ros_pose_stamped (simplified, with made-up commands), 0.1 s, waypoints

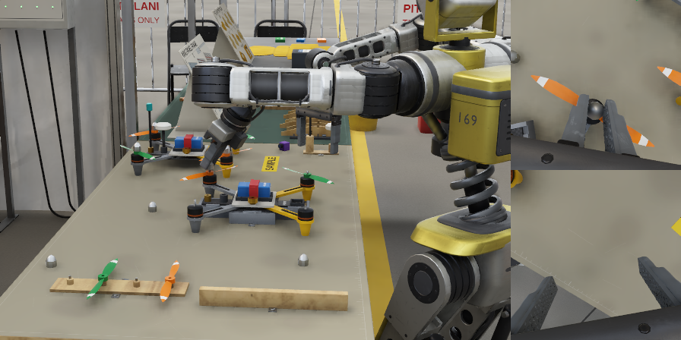R 465 3 94, 1 0 -100, 99 17 1, 96. L 512 296 88, 48 23 -84, 43 -90 0, 18. Base. Camera -1071 1308 619, 78 -56 -28, -59 -81 0
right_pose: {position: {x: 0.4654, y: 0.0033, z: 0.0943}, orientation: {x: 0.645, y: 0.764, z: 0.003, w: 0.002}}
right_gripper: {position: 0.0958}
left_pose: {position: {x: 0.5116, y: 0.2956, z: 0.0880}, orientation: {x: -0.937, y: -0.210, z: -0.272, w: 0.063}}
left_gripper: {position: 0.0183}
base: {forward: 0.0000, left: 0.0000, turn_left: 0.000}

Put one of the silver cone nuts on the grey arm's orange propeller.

right_pose: {position: {x: 0.4653, y: 0.0034, z: 0.0945}, orientation: {x: 0.640, y: 0.768, z: 0.001, w: 0.002}}
left_pose: {position: {x: 0.5117, y: 0.2958, z: 0.0848}, orientation: {x: -0.938, y: -0.211, z: -0.268, w: 0.060}}
left_gripper: {position: 0.0001}
